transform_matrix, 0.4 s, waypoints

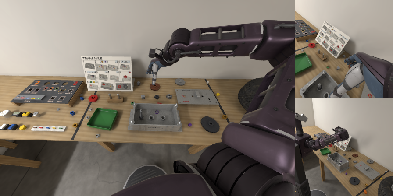R 474 -175 372, -7 32 -94, 99 -11 -12, 81, tips 13 -10 103, 18 89 104, 3 90 105, -11 90 102, -24 88 86. Base. Head -20 50. Camera 123 -30 670, 60 -22 -77, -34 -94 0
matrix: 0.144 0.987 -0.073 0.474 0.940 -0.114 0.322 -0.175 0.309 -0.115 -0.944 0.372; gripper: 0.081; thumb: 0.013 -0.010 0.103; index: 0.018 0.089 0.104; middle: 0.003 0.090 0.105; ring: -0.011 0.090 0.102; little: -0.024 0.088 0.086
base: 0.000 0.000 0.000
head: -0.349 0.873

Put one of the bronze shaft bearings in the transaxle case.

matrix: -0.020 1.000 0.001 0.486 1.000 0.020 0.003 -0.220 0.003 0.001 -1.000 0.372
